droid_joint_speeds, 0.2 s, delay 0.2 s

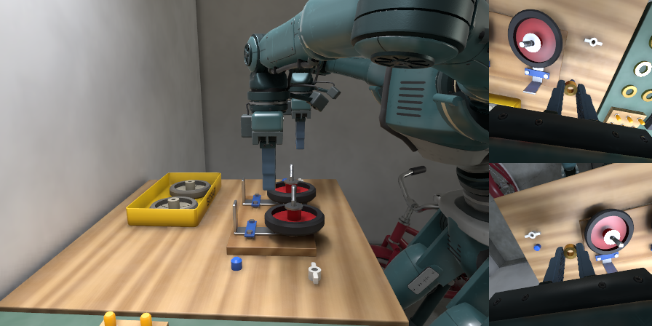R joints 107 54 -98 134 -79 88 -101, 320 -182 953, 1 -1 -100, 1 100 -1, 21. L joints 109 47 -103 118 -78 85 -112, 390 172 958, 1 0 -100, 1 100 0, 21. Torso joints 340. Base. Camera 369 771 1137, 10 -97 -24, -99 -10 -3

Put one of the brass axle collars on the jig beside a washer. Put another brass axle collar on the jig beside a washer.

[-0.04, -0.66, 0.06, -0.39, 0.04, -0.06, 0.26, 1.00, 0.07, -0.52, 0.03, 0.08, 0.11, -0.16, 0.55, 1.00, -0.002, 0.000, 0.000, 0.00]
